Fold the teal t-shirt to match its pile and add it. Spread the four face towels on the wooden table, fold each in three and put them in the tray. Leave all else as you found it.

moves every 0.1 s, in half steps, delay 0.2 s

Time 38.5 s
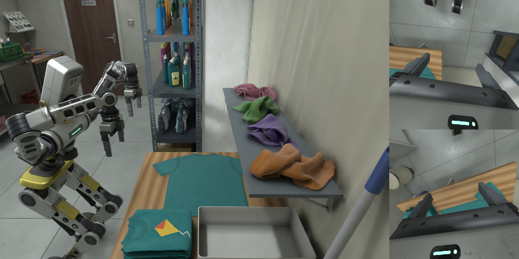C527 R423637477500600500516500599110e362596442 L426633563500600500515500599110e389592623

hold
R500496500 L500496500
R500486500e500486500 L500486500e500486500
R500474500e500472500 L500474500e500472500
R500462500e500462500 L500462500e500462500
R500452500e500458502 L500452500e500458498
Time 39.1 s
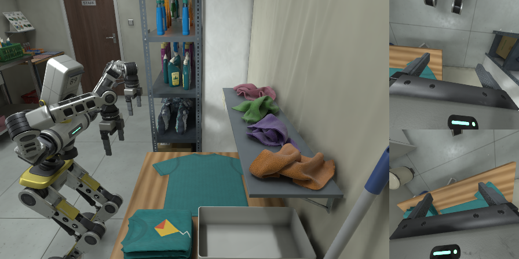C527 R423636477500600500516500599110e362595442 L426631563500600500515500599110e389591623

R500448500e500456502 L500448500e500456498
R500452500e500456502 L500452500e500456498
R500458500e500458500 L500458500e500458500
R500460500e500458500 L500460500e500458500
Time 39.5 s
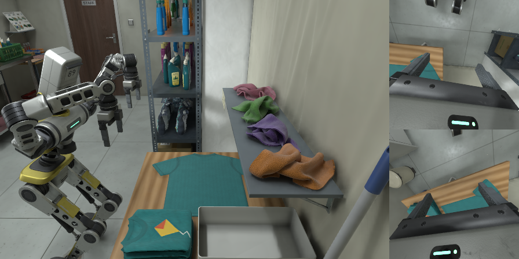C527 R423625477500600500516500599110e362586442 L426620563500600500515500599110e389582623

R500460500e500458500 L500460500e500458500
R500460500e500458500 L500460500e500458500
R500460500e500460500 L500460500e500460500
R500462500e500462500 L500462500e500460500
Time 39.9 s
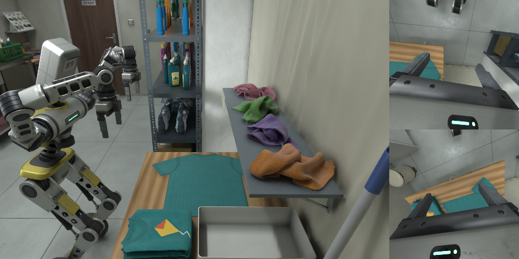C527 R423616477500600500516500599110e362577442 L426611563500600500515500599110e388573623

R500460500e500462500 L500460500e500460500
R500462500e500460500 L500462500e500460500
R500462500e500460500 L500462500e502460500
R500464500e500460498 L500464500e502460502
